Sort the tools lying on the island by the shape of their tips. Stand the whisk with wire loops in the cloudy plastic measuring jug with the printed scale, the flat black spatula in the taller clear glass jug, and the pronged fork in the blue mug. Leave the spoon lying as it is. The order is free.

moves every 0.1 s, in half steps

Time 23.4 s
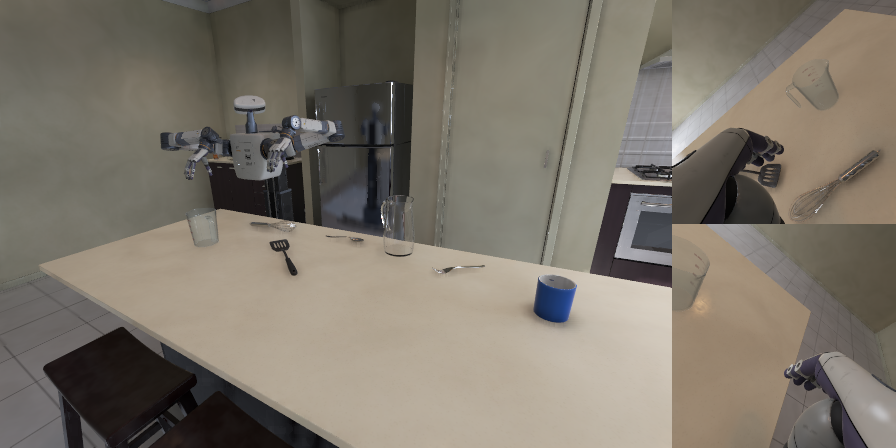C519 R320567661500600500445500417096t515488623i521606624m504606625r487607622l472604602e260526719 L429555627500600500555500584096t515512623i521394624m504394625r487393622l472396602e498520707

hold
B500502500
B500506500
B500512500
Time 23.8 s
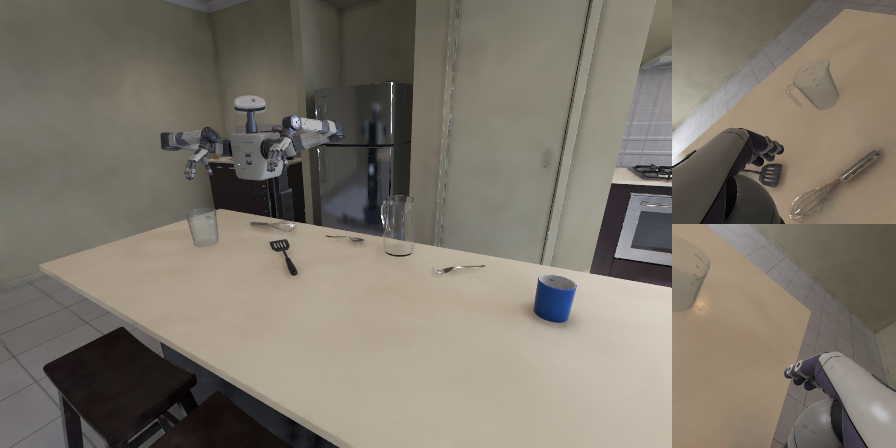C519 R321567661500600500445500417096t515488623i521606624m504606625r487607622l472604602e260526718 L430555627500600500555500584096t515512623i521394624m504394625r487393622l472396602e499520706

B499518500
B499525500
B500531501
B499537501
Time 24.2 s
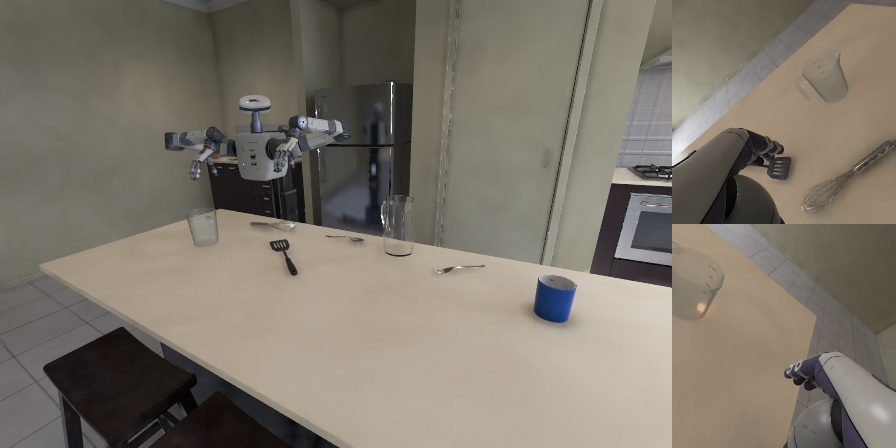C519 R331567655500600500445500417096t515488623i521606624m504606625r487607622l472604602e269526713 L440555621500600500555500584096t515512623i521394624m504394625r487393622l472396602e507520701

B499542500
B499547500
B499551501
B499556501
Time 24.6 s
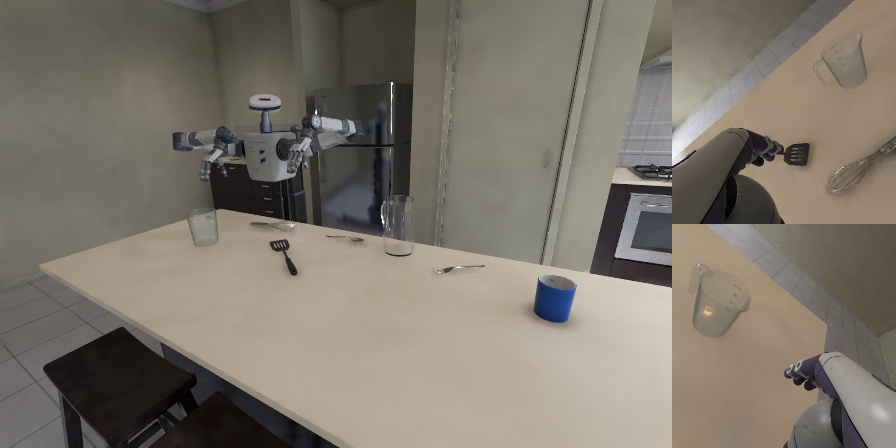C519 R346567645500600500445500416096t515488623i521606624m504606625r487607622l472604602e285526703 L455555611500600500555500584096t515512623i521394624m504394625r487393622l472396602e524520691

B499560500
B499564500
B498567501
B498570501
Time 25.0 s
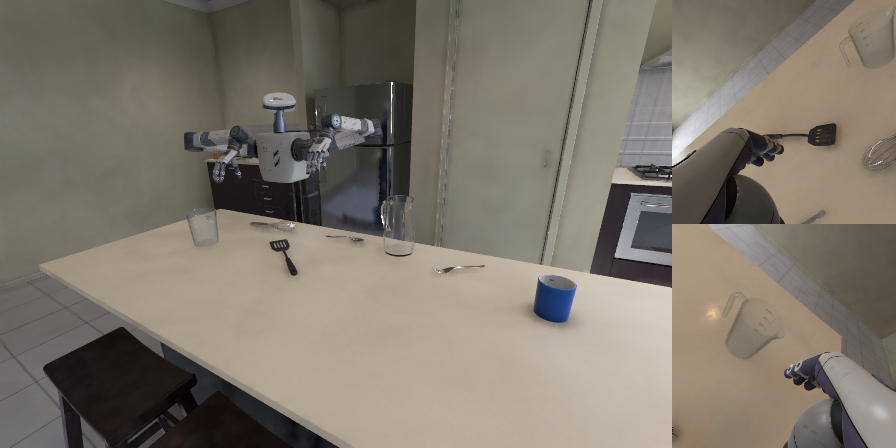C519 R372567629500600500445500416096t515488623i521606624m504606625r487607622l472604602e308526689 L481555595500600500555500584096t515512623i521394624m504394625r487393622l472396602e546520677

B499572501
B499574501
B499576501
B499575501
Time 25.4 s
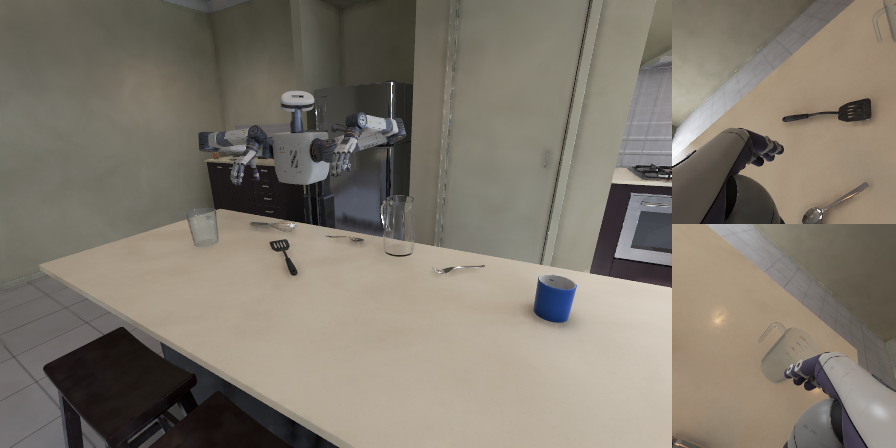C519 R399567612500600500445500416096t515488623i521606624m504606625r487607622l472604602e334526672 L508555578500600500554500584096t515512623i521394624m504394625r487393622l472396602e573520661

B498576500
B498576500
B499575501
B499573501
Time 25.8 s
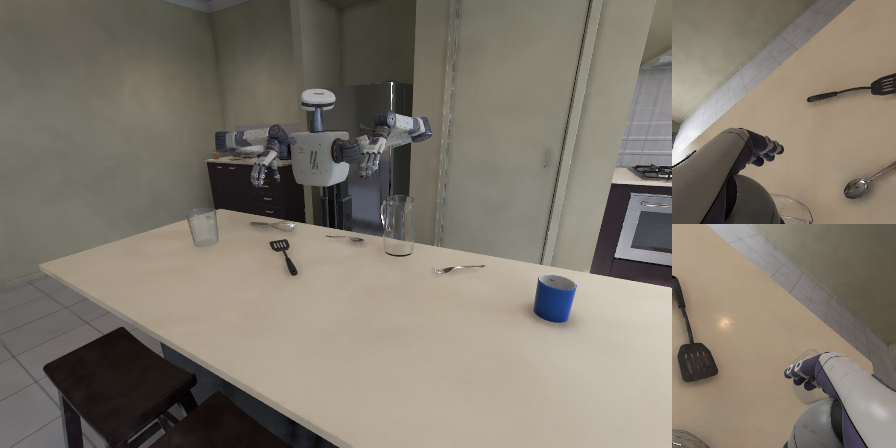C519 R423566598500600500445500416096t515488623i521606624m504606625r487607622l472604602e361526655 L532555564500600500554500584096t515512623i521394624m504394625r487393622l472396602e600520644

B499571501
B499570501
B499566501
B499563500
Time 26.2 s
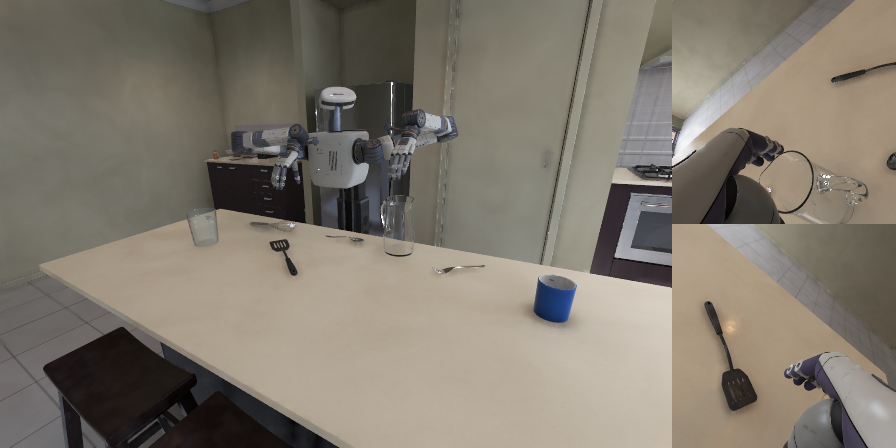C519 R451567580500600500446500416096t515488623i521606624m504606625r487607622l472604602e386526639 L560555547500600500554500584096t515512623i521394624m504394625r487393622l472396602e625520629

B500559500
B500556501
B499551501
B499546500
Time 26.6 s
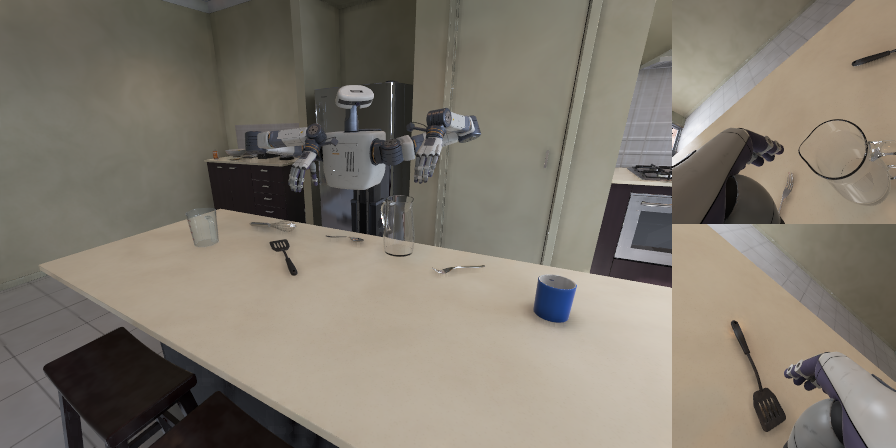C519 R468567569500600500446500416096t515488623i521606624m504606625r487607622l472604602e407526626 L577555536500600500554500584096t515512623i521394624m504394625r487393622l472396602e645520617

B500540500
B500535501
B499529501
B500523500
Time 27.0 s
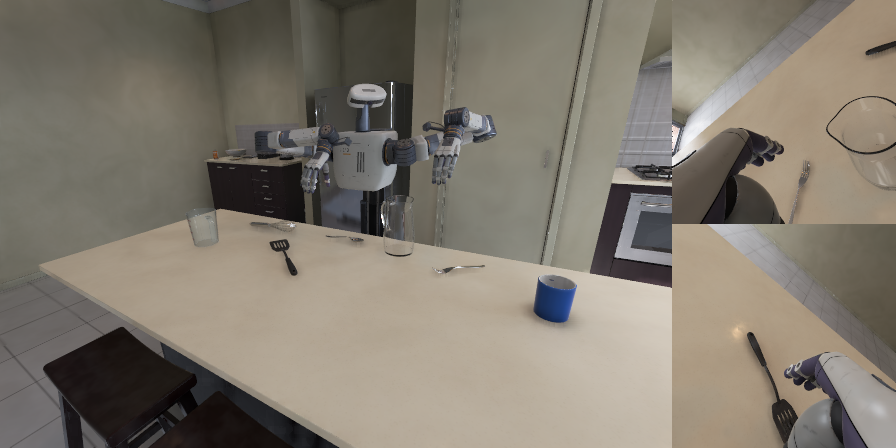C519 R482567560500600500446500416096t515488623i521606624m504606625r487607622l472604602e420526618 L592555527500600500554500584096t515512623i521394624m504394625r487393622l472396602e658520609

B500517500
B500511500
hold
hold
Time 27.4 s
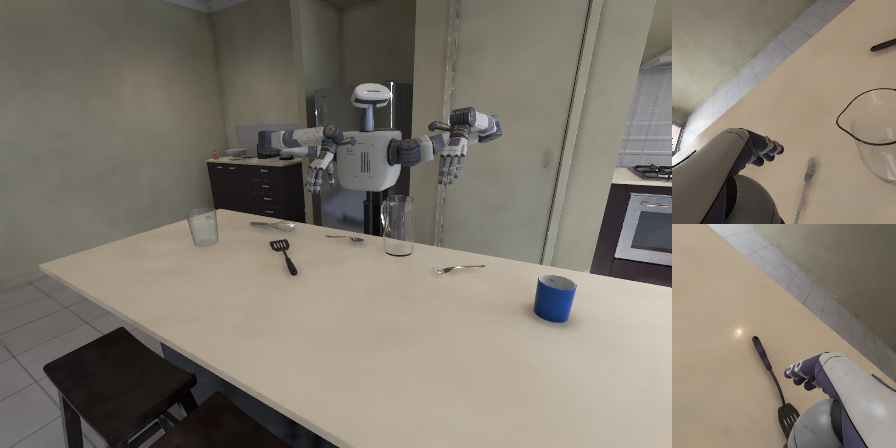C519 R486567558500600500446500416096t515488623i521606624m504606625r487607622l472604602e424526615 L595555525500600500554500584096t515512623i521394624m504394625r487393622l472396602e663520606

hold
hold
hold
hold
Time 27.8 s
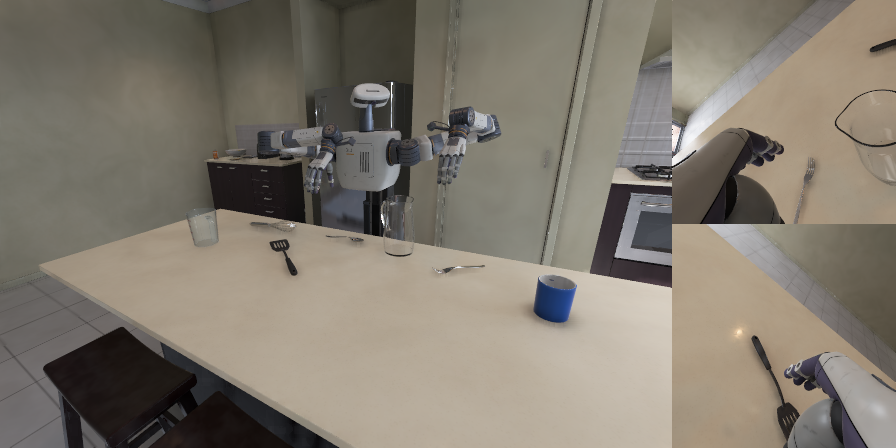C519 R485567558500600500446500416096t515488623i521606624m504606625r487607622l472604602e424526615 L595555525500600500554500584096t515512623i521394624m504394625r487393622l472396602e662520606

hold
hold
hold
hold
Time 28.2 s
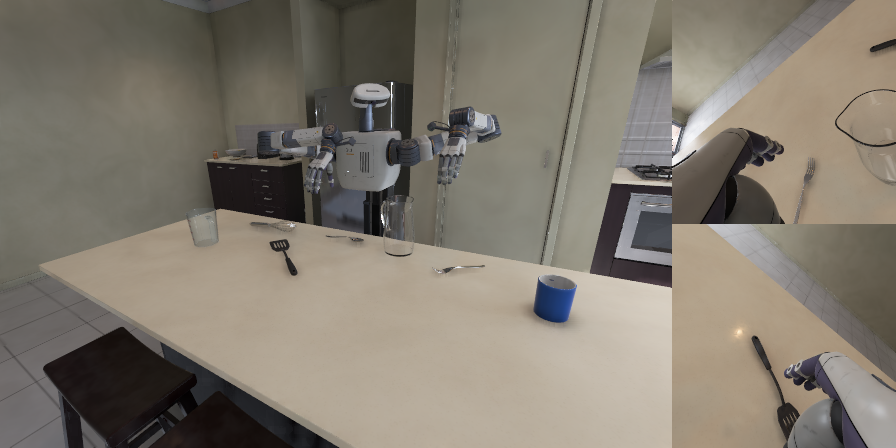C519 R485567558500600500446500416096t515488623i521606624m504606625r487607622l472604602e424526615 L594555525500600500554500584096t515512623i521394624m504394625r487393622l472396602e662520606

Li498500500m500512501r500507501l500501500
Li496500500m500543488r500533498l502518507
Li495500500m501558464r502561474l505549500
Lm502544455r502555453l507562474
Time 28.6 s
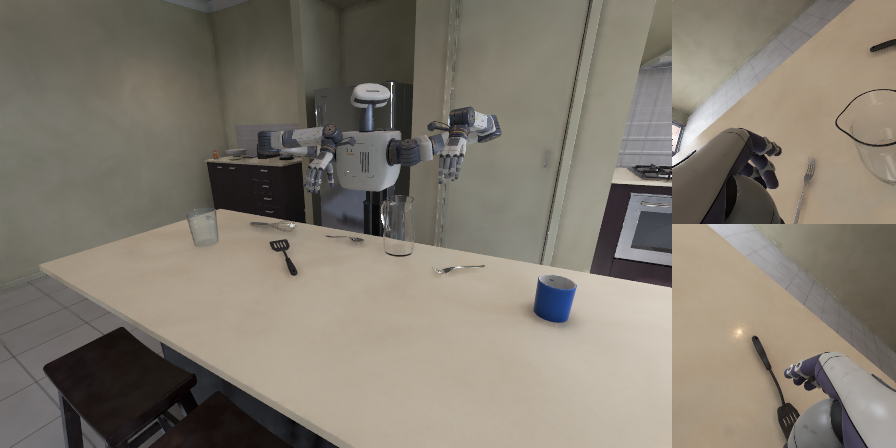C519 R485567558500600500446500416096t515488623i521606624m504606625r487607622l472604602e424526615 L595555525500600500554500584076t515512623i517395624m505447602r486444608l474432608e662520606

Li498500500m502520466r504530452l505543455
Lm501505485r502507473l503515461
Lm501502493r500501491l501500480
Lm500500495r500500494
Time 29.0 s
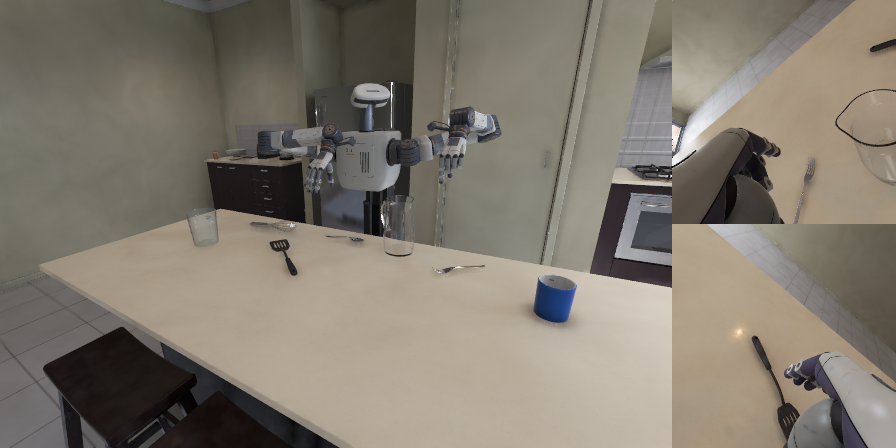C519 R485567558500600500446500416096t515488623i521606624m504606625r487607622l472604602e424526615 L595555525500600500554500584071t515512623i516395624m506457577r490460570l479461562e662520606

L501504498500496500500t500490501i500510501l501500497
L502512494500490500500t500488501i500511501
L507524488500482500500t500487501i500513500l500500499
L511540476500472500500t500490497i499513490
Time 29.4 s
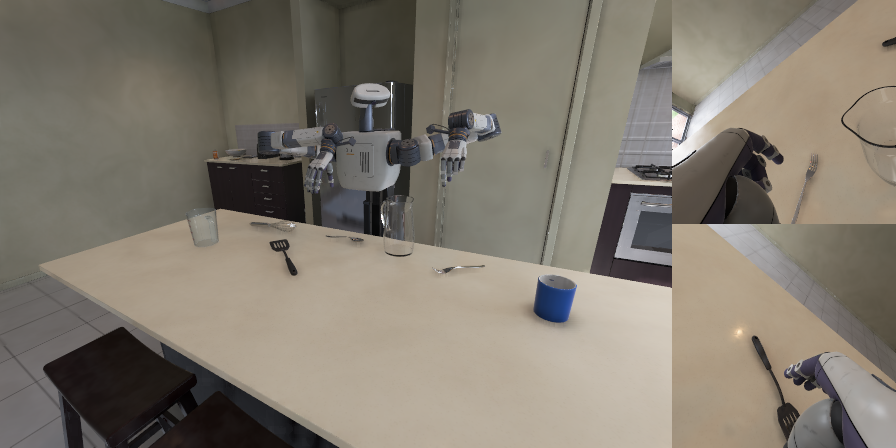C519 R485567558500600500446500416096t515488623i521606624m504606625r487607622l472604602e424526615 L595558524500600500546500589051t515499624i515409625m506456574r490460566l479461560e662519606

L516556468500466500500t500489490i500514484
L520570458500464500500t501487483i501511484
L522576453500464500500i501503493
L524582447500466500500t500496492i501503498
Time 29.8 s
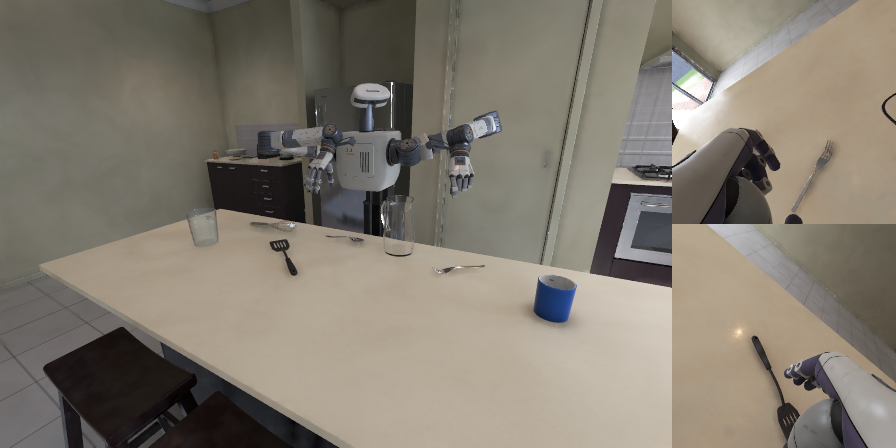C519 R485567558500600500446500416096t515488623i521606624m504606625r487607622l472604602e424526615 L600572515500600500522500597030t516485608i516422609m506456574r490460566l479461560e661515602

L524586447498468499500t500496497i500502499
L526586448498470499500t499496501i500504498m500500499l500500499
L525586450498472499500t500498499i500501499m500501500l500501500
L523588451500474500500m500500501l500501500
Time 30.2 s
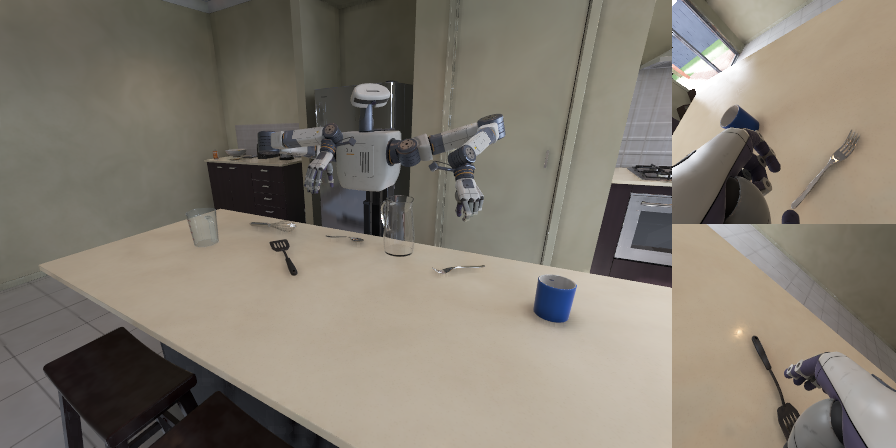C519 R485567558500600500446500416096t515488623i521606624m504606625r487607622l472604602e424526615 L605590504500600500502500600025t516481607i516425607m506457574r490460566l479461559e660518590

L521590455500474500500m500500501l500500501
L521592456500474500500
L518590462499478497500
L514588469499480497500
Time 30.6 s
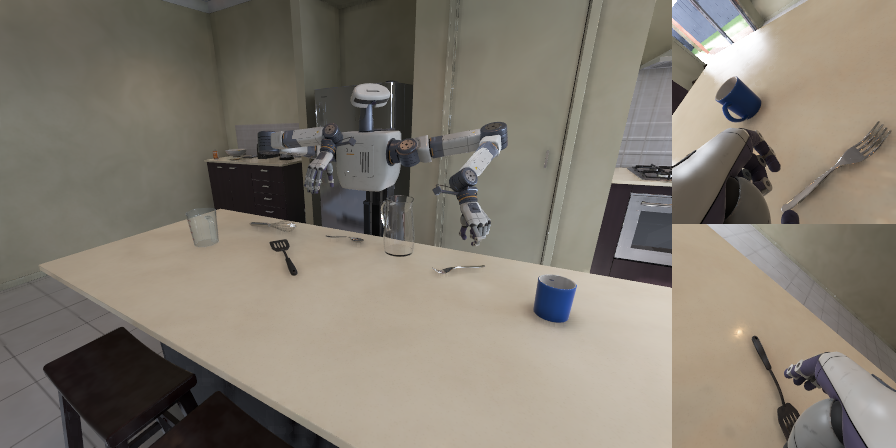C519 R485567558500600500446500416096t515488623i521606624m504606625r487607622l472604602e424526615 L608609496500600500486500599026t516482606i516425607m506457575r490460566l478461560e658526578

L510578480498484499500
L506562489500488500500
L504540495500492500500
L501520498
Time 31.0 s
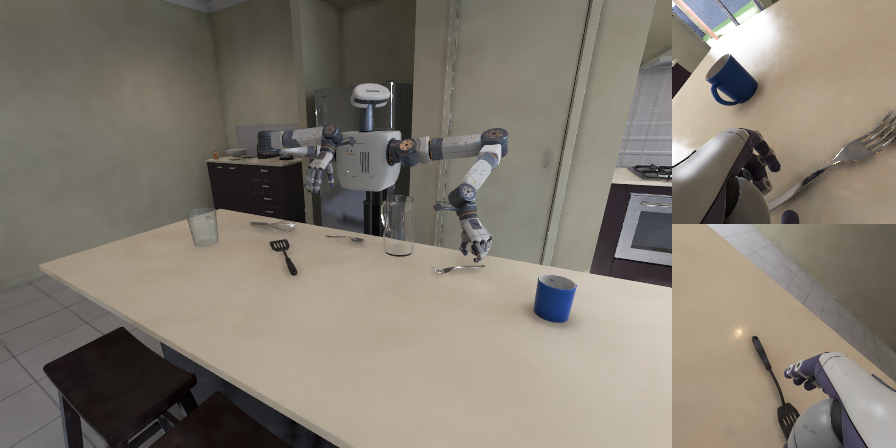C519 R485567558500600500446500416096t515488623i521606624m504606625r487607622l472604602e424526615 L610620494500600500478499598026t516482606i516425607m506457575r490460566l478461560e656532572

hold
hold
hold
L500502500t500495500i500504501
L500504496500502500500
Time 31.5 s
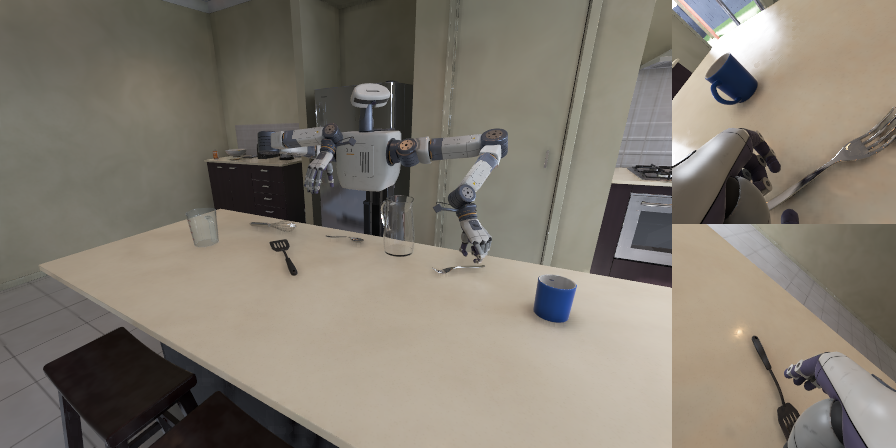C519 R485567558500600500446500416096t515488623i521606624m504606625r487607622l472604602e424526615 L610620494500600500478500598023t516480606i516427608m506457575r490460566l478461560e655533571

L498508493500504500500t501496500i501505500
L497508490500504500500
L497510490500504500500i500501500
L496508492t500502500l501500499
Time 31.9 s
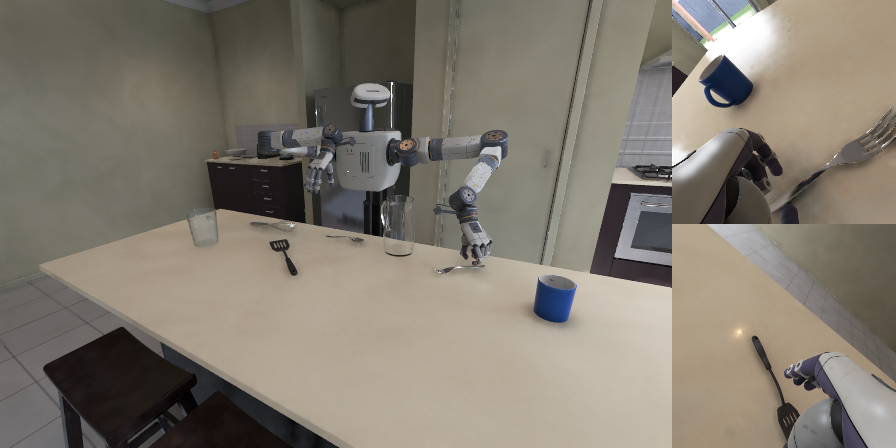C519 R485567558500600500446500416096t515488623i521606624m504606625r487607622l472604602e424526615 L609622492500600500481500598019t517477606i517430608m506457575r490460566l478461560e655534570

L500510496498502499500t499499499i500504499m500500499
L501510498t499500500i500501500
L501512498t500496499i500503499m500500499r500500499l500500499
L498512499t501499500i500498500r500499500l500500501
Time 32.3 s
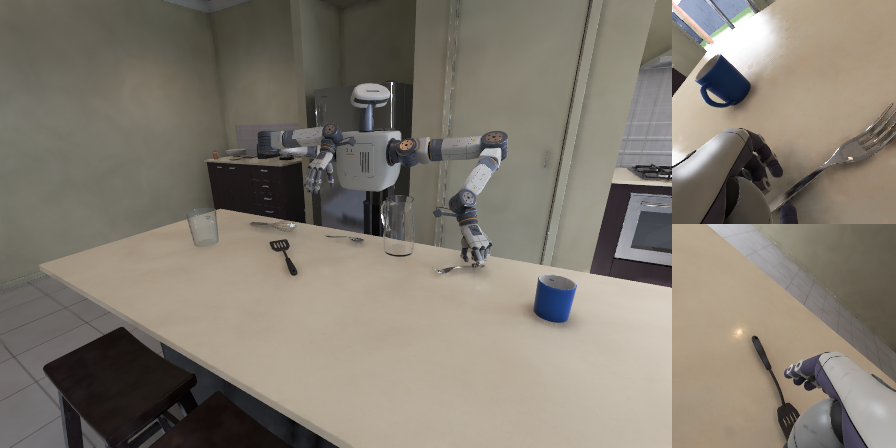C519 R485567558500600500446500416096t515488623i521606624m504606625r487607622l472604602e424526615 L609624491500600499481501598017t516476606i517432607m506457574r490460566l479461559e654535569

L498512499r500500501l500500501
L500512500t500501501m500500501r500500501
L502512501
L500512500
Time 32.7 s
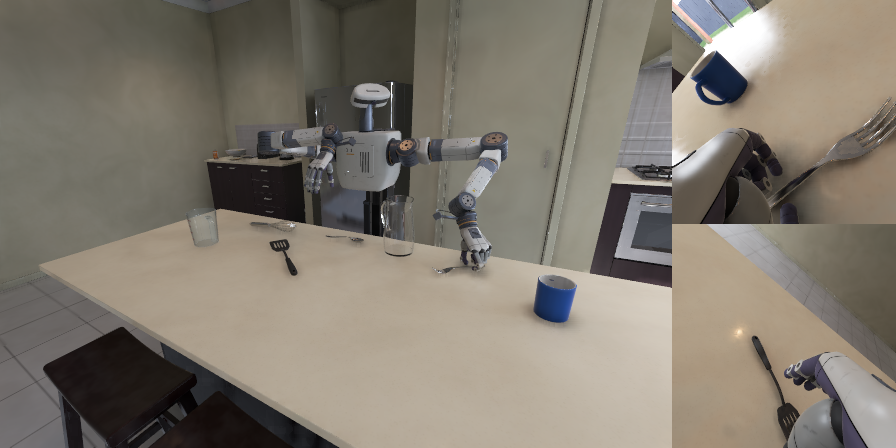C519 R485567558500600500446500416096t515488623i521606624m504606625r487607622l472604602e424526615 L609627491500600499481501598017t517476606i517430607m506457574r490460566l479461560e654536568

L500512500l500500499
L500514500
L500514500
L500500500i500500501
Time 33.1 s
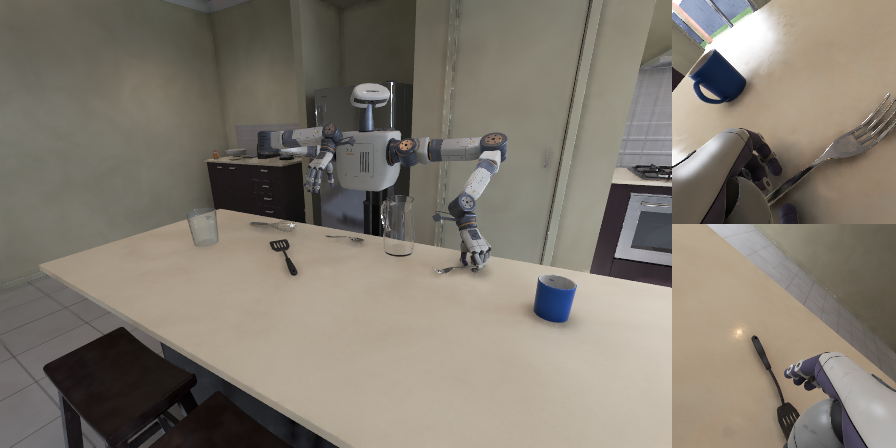C519 R485566558500600500446500416096t515488623i521606624m504606625r487607622l472604602e424526615 L609628491500600499481501598017t517476606i517430607m506457575r490460566l479461559e654537567

hold
hold
hold
Li499499501
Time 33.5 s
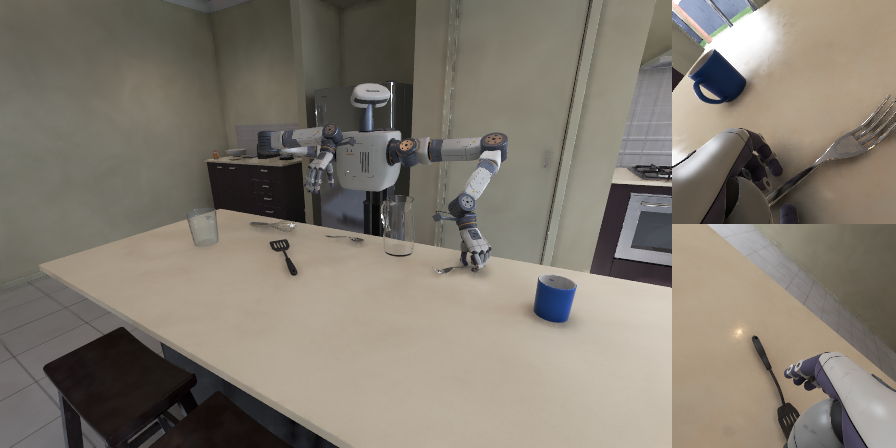C519 R485567558500600500446500416096t515488623i521606624m504606625r487607622l472604602e424526615 L609628491500600499481501598017t517476607i517431607m506457575r490460566l479461559e654537568

hold
Lt501495500i500505500
hold
Li501505500
Lt500498500i500505500
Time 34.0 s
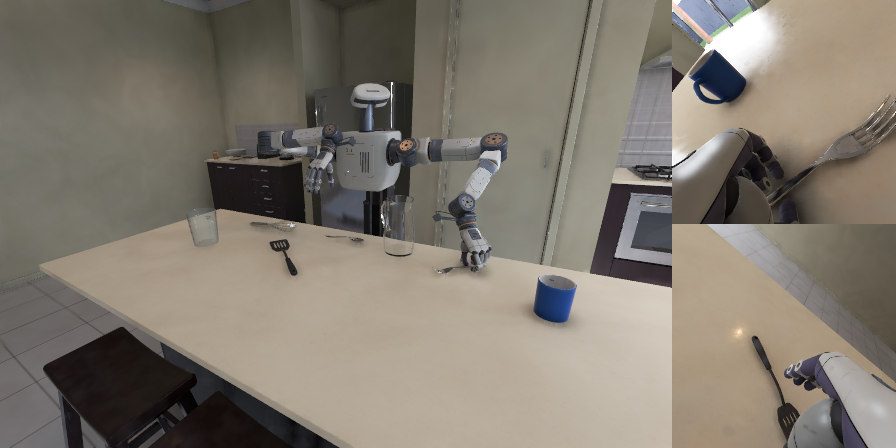C519 R485567558500600500446500416096t515488623i521606624m504606625r487607622l472604602e424526615 L609628491500600499481501598012t517472607i517434608m506457575r490460566l479461559e654537568

Li501505500
Lt500498500i500505500
Lt500497500i500505500
Lt500496500i500505500
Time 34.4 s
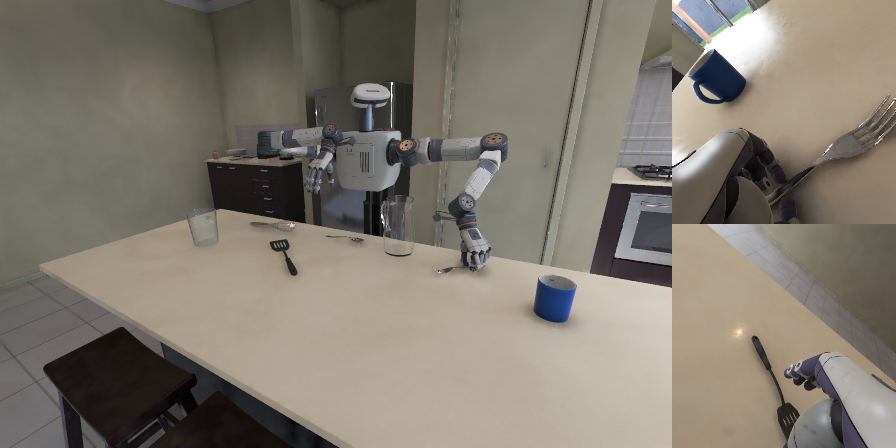C519 R485567558500600500446500416096t515488623i521606624m504606625r487607622l472604602e424526615 L609628491500600499481501598006t517470607i518440608m506457575r490460566l479461559e654537568

Lt500496500i500505500
Lt500496500i500505500
Lt500497500i500505500
Lt500500499i500501499
Lt501498497i501503497m500500498r500500498l500500499
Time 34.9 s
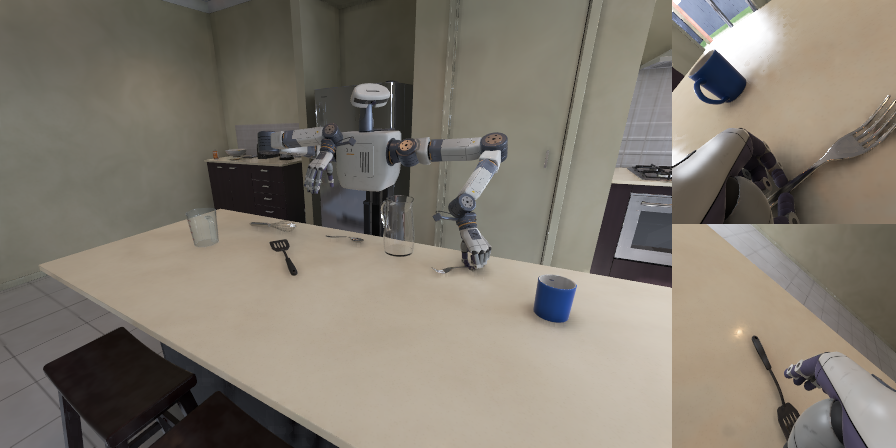C519 R485567558500600500446500416096t515488623i521606624m504606625r487607622l472604602e424526615 L609628491500600499481501598000t517466607i519445608m506457574r490460566l479461559e654537568

Lt501494496i501506496m500500497r500500497l501500497
Lm500500497r500500497
Lt500493497i501507497m500500497r500500497l501499497
Lm500500497r500500497
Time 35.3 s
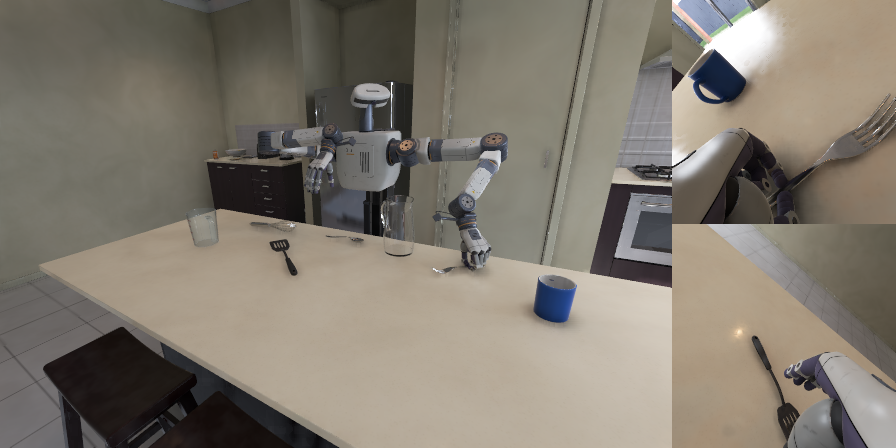C519 R485567558500600500446500416096t515488623i521606624m504606625r487607622l472604602e424526615 L609628491500600499481501598000t518465605i519446607m506457571r490460563l479461556e654537568

Lm500500497r500500497l500500498
Lt501495499i501506498m500500497r500500497l500500498
L502502501t501498500i501503499m500500497l500500498
L503498499502502494500m500499498r500499499l500499499
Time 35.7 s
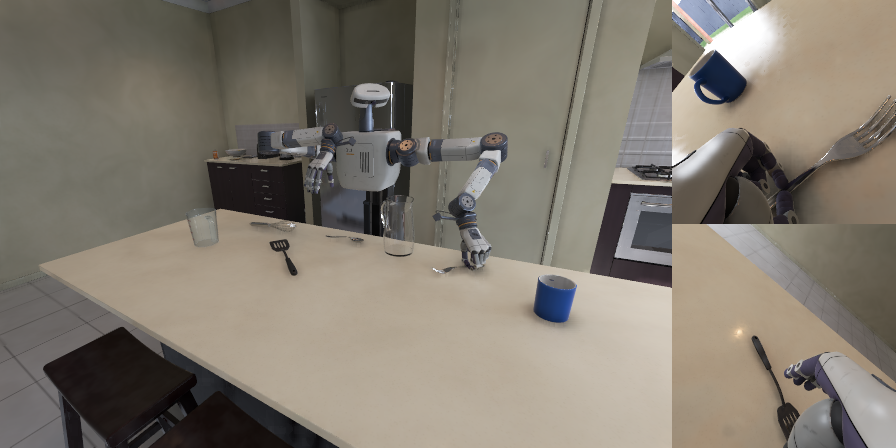C519 R485567558500600500446500416096t515488623i521606624m504606625r487607622l472604602e424526615 L609627491500600499481501598000t518464605i519446607m506456567r490460559l479460554e654536568

L503494497505502487500
L504484491507504477500
L507474486505506470500i500503498m500500501r499499501l500500501
L513470481505508463500
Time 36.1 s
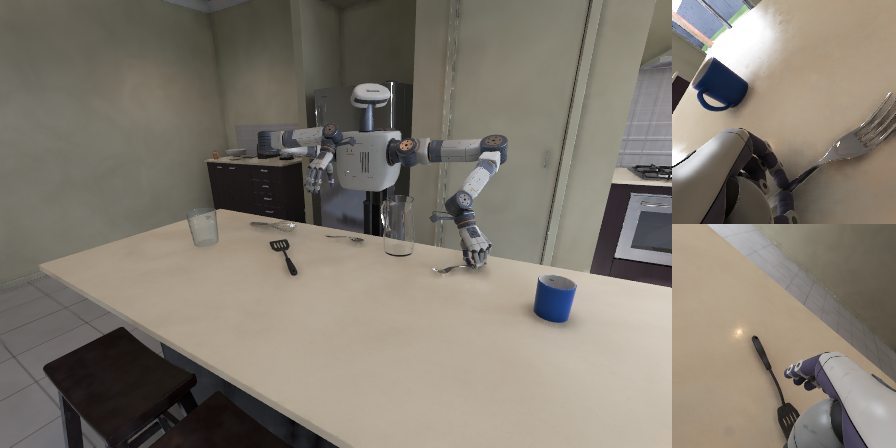C519 R485567558500600500446500416096t515488623i521606624m504606625r487607622l472604602e424526615 L610624490514599503484500599000t518465606i519446608m506456566r490459559l479459554e653539566

L517468478506508462500m500501502
L517466472506508462500
L518468470506508462500
L522468470504508461500
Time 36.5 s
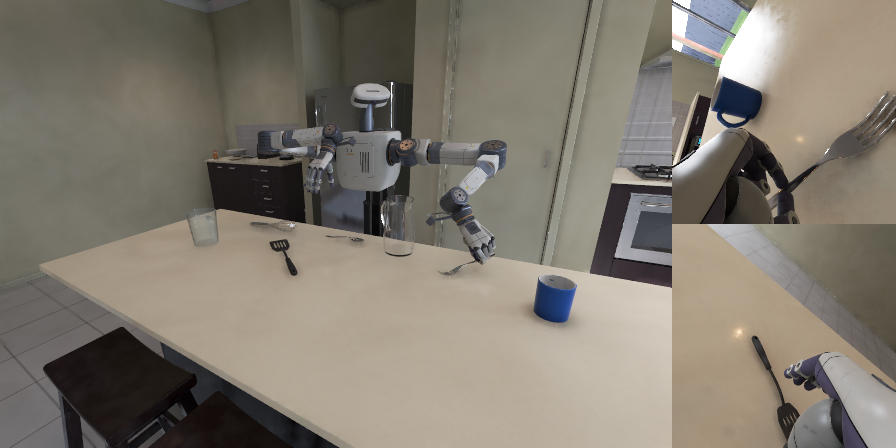C519 R485567558500600500446500416096t515488623i521606624m504606625r487607622l472604602e424526615 L615618485540592505489499599000t518465606i519446608m506457568r490459560l478459554e650543561

L523466468503508463500
L524464464501508462500
L522464463501508462500
L520464463501510462500
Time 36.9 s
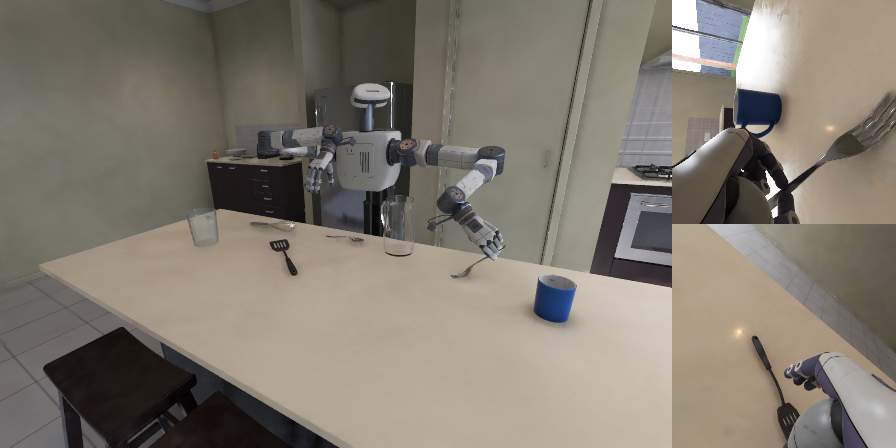C519 R485567558500600500446500416096t515488623i521606624m504606625r487607622l472604602e424526615 L621610478563578504495499600000t518465606i519446607m506457568r490459560l478459554e646548557

L520466465501510462500
L518468464499510461500
L514470467499508461500
L509472469499510461500t500496499i501504498
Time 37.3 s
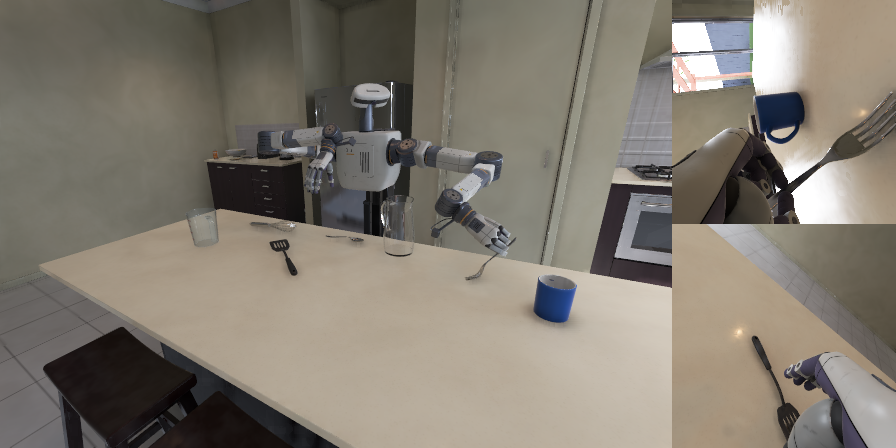C519 R485567558500600500446500416096t515488623i521606624m504606625r487607622l472604602e424526615 L625602471581559499501499600000t518465606i519446607m506457568r490459560l478459554e642552553

L504476472499510461500
L496480475497510463500
L489480479495510462500
L479478488495512462500
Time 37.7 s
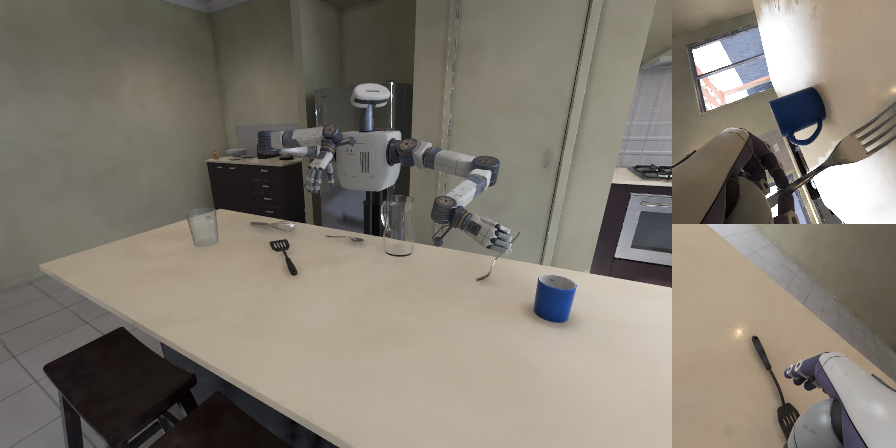C519 R485567558500600500446500416096t515488623i521606624m504606625r487607622l472604602e424526615 L625597465593535493508500600000t518465607i520447607m506457568r490459560l478459554e638556549

L470474493497510463500
L463458497497512463500
L462440494494512464500
L471424487493514467500
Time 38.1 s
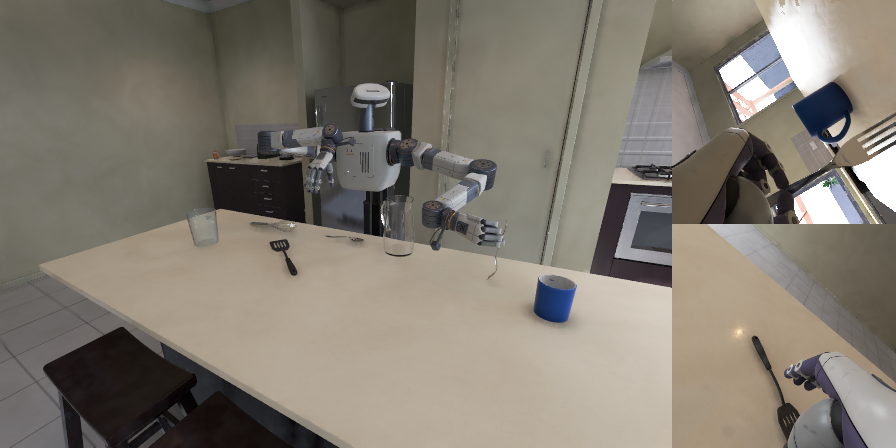C519 R485567558500600500446500416096t515488623i521606624m504606625r487607622l472604602e424526615 L618588464598510484516499599000t517465607i520448607m506457568r490459560l478459554e635558547

L481414476495516473500
L505412459496516482500e510468502
L522418440498516493500e513468505
L536430426500516500500
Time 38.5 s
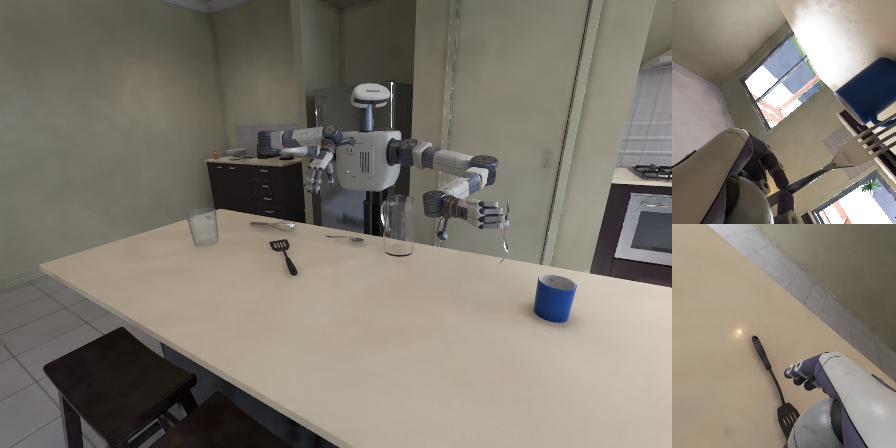C519 R485567558500600500446500416096t515488623i521606624m504606625r487607622l472604602e424526615 L618570455596496474526499596000t518465607i520448607m506457568r490459560l478459554e636553547

L542442417500518500500
L546456411500518500500t501495498i500503500
L548470407500518500500
L547486409499518502500
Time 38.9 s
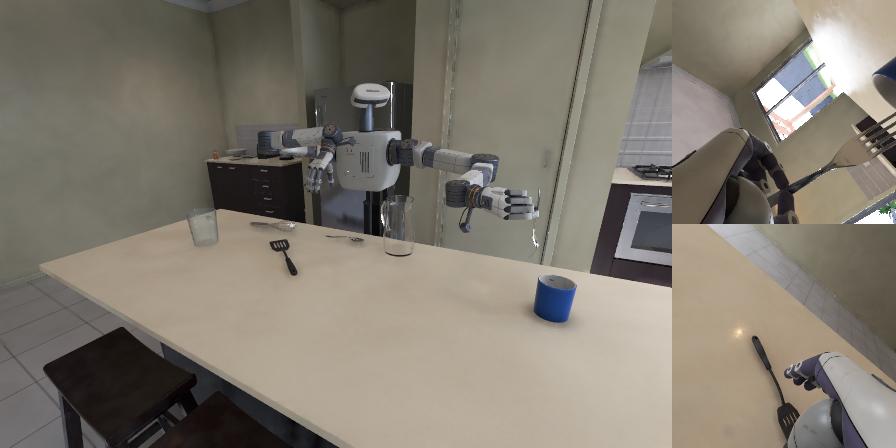C519 R485567558500600500446500416096t515488623i521606624m504606625r487607622l472604602e424526615 L626561440593496465535499594000t518465607i519448607m506457568r490459560l478459554e635552546

L542500417499518502500
L535512434499518502500
L524520453500516500500
L514516473502512501500
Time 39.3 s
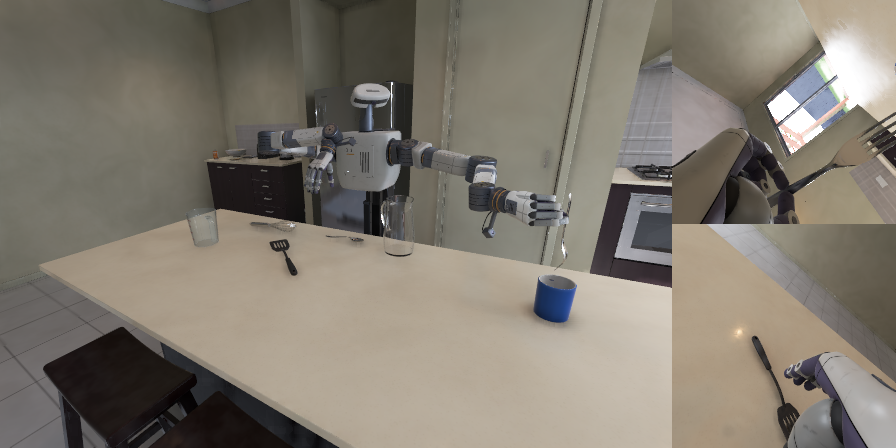C519 R485567558500600500446500416096t515488623i521606624m504606625r487607622l472604602e424526615 L634561423588496453547499588000t518465607i519448608m506457568r490459560l478459554e632553544

hold
hold
hold
L498508495497500501500
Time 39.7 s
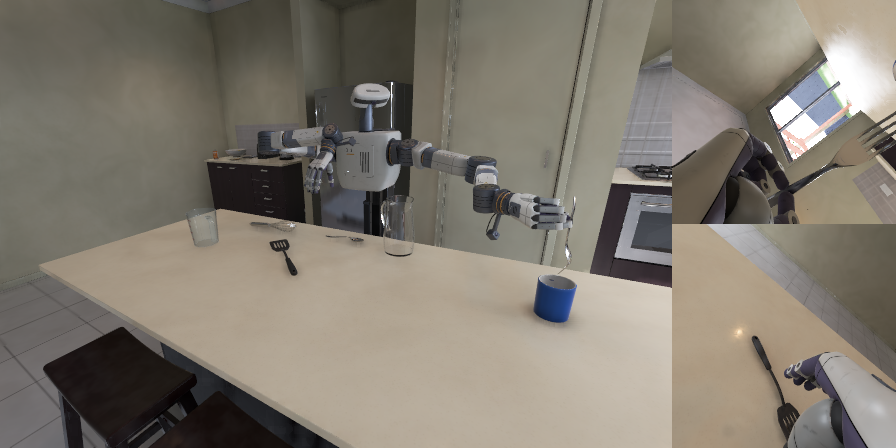C519 R485567558500600500446500416096t515488623i521606624m504606625r487607622l472604602e424526615 L634562422587497451549499587000t518465607i519448608m506457568r490459560l478459554e632553544

L493516489
L493530491497500501500
L497544497
L500566500
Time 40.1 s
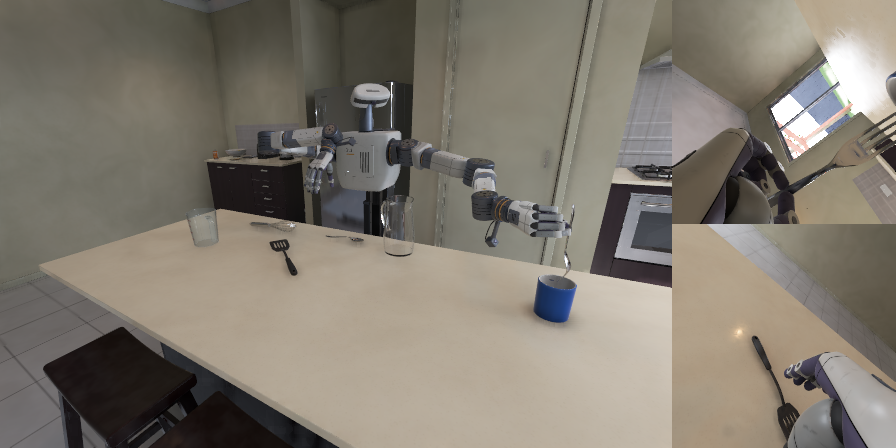C519 R485567558500600500446500416096t515488623i521606624m504606625r487607622l472604602e424526615 L633568420587496451549501587000t518465607i519448608m506457568r490459560l478459554e630556542

L501582498501500503500
L508576495507500511500e484518492
L517560489512500519500e488502491
L524542488514500525500e492496493
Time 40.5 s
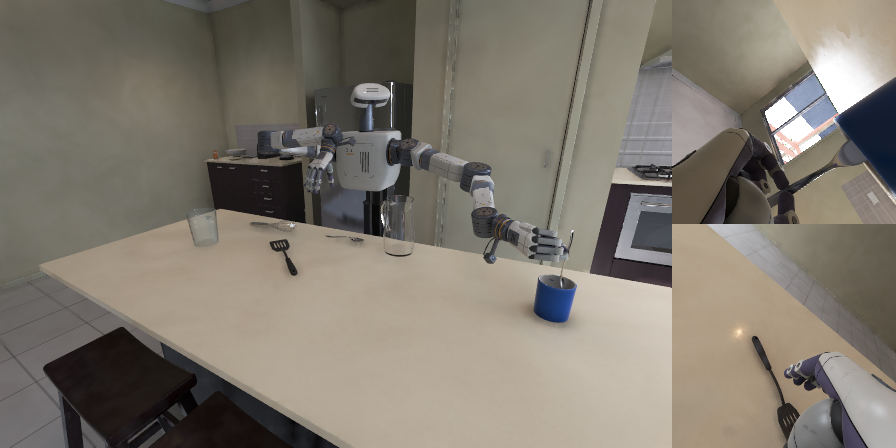C519 R485567558500600500446500416096t515488623i521606624m504606625r487607622l472604602e424526615 L635583419587504451549500587000t518465607i519448608m506457568r490459560l478459554e627559541

L524532488515500527500
L522526487515500527500t501495496i500502499
L519524488514500525500
L514520492510500519500
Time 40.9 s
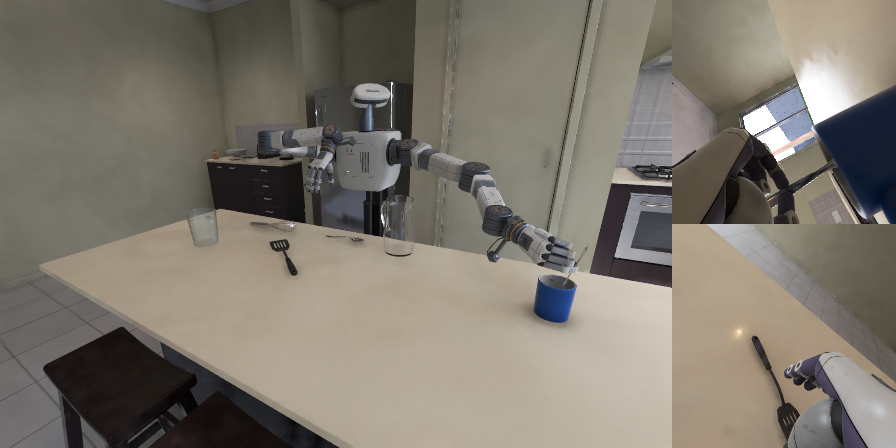C519 R485567558500600500446500416096t515488623i521606624m504606625r487607622l472604602e424526615 L639589417585523452549500587000t518465607i519448607m506457568r490459560l478459554e625559540

L510512495506500513500
hold
hold
hold
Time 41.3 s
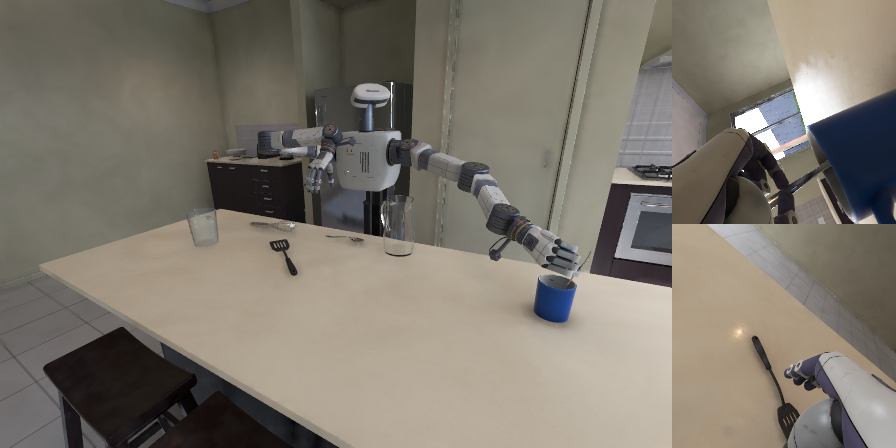C519 R485567558500600500446500416096t515488623i521606624m504606625r487607622l472604602e424526615 L641592416583531453549501587000t518465607i519448607m506457568r490459560l478459554e624558539

Rm500499500
Ri498500500m500485500r500492501l500499501
Ri496500500m500453485r500462496l502480507
Ri495500500m501445465r502437471l505448498
Rm502458453r502447450l507438471
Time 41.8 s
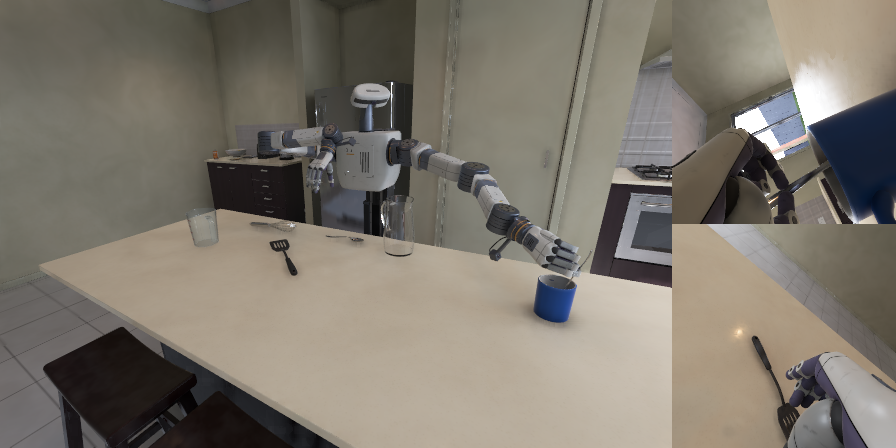C519 R485567558500600500446500416080t515488623i517606624m504561610r487566616l474580609e424526615 L641592416583531453549501587000t518465607i519448607m506457568r490459560l478459554e624558539

Ri498500500m502483464r502474452l505459452
Rm501495483l502486462
Rm501499495r501500491l500500482
hold
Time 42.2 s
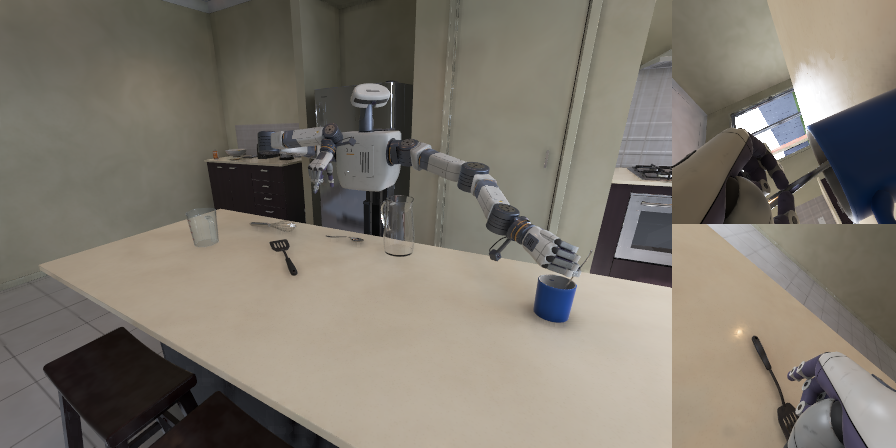C519 R485567558500600500446500416072t515488623i516605624m506544575r490540568l478538562e424526615 L641592416583531453549501587000t518465607i519448607m506457568r490459560l478459554e624558539

R492492505t500511501i500489501m500500499r500500498l501501498 Lt500497499i500501500
R477480515499498497500 Lt501500500i500501500
R454468532498496495500t500513500i500487500 L499500502t500502500i500498500
R429464553496494492500t500510496i499487489 L497498503t500505501i499496500
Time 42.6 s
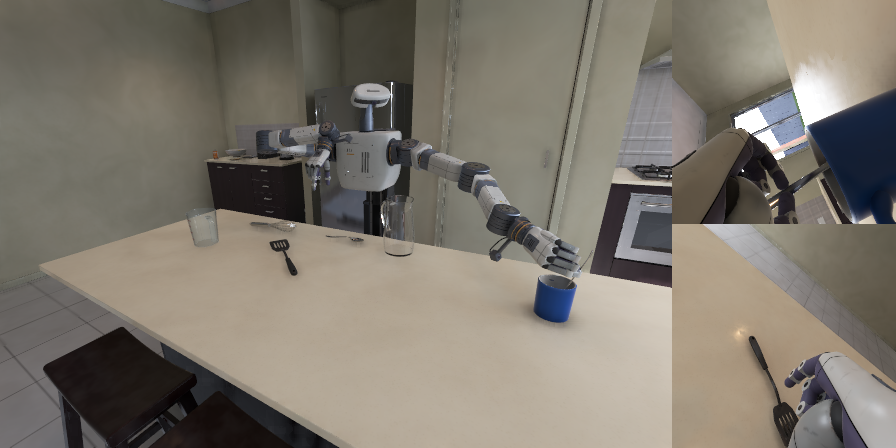C519 R481563561501600499447500415054t515499624i516593625m506544574r490540566l479539560e419525620 L641592416583531453549501587000t518466607i519447608m506457568r490459560l478459554e624558539

R412468565496494494500t500512490i500486484 Lt499510499i498486499m500500502r500500502l500500501
R406478569498494495500t501512484i501489485e432514624 L494496504t498517500i497479500l501501503
R406490568498496495500t501510486i501497492e442520632 L488494508t499511499m500501503l501501504
R405496567498496495500t500504492i501497497e451528642 L478490513t499506500m500500504r500500502l501501503
